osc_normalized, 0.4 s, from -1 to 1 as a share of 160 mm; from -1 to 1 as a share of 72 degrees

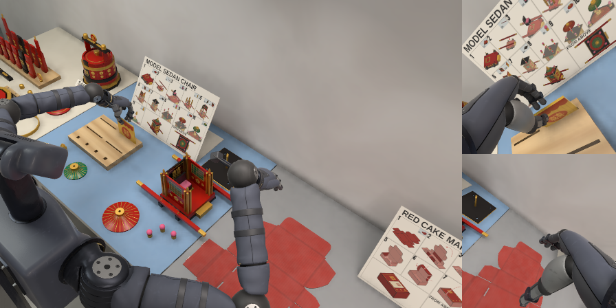R 541 -300 372, 0 0 -100, 100 0 0, 96, tips 15 -12 123, 21 106 124, 4 106 125, -13 107 122, -28 104 102. L 646 438 131, 0 0 -100, -100 2 0, 14, tips 15 -33 125, 24 -63 125, 6 -61 126, -10 -40 66, -21 -39 59. Camera -124 -688 1353, 55 41 -73, 64 -77 6

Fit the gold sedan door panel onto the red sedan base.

[0.000, 0.000, 0.000, 0.000, 0.000, 0.000, -1.00, 0.000, 0.000, 0.000, 0.000, 0.000, 0.000, 0.000, 0.000, 0.000, 0.000, 0.000, 0.000, 0.000, 0.000, 0.000, 0.004, -0.002, -0.052, 0.000, 0.000, 0.000, 0.99, 0.001, -0.042, 0.000, 0.000, 0.038, 0.001, 0.000, 0.046, 0.001, 0.000, 0.000, 0.000, 0.000, 0.000, 0.000]
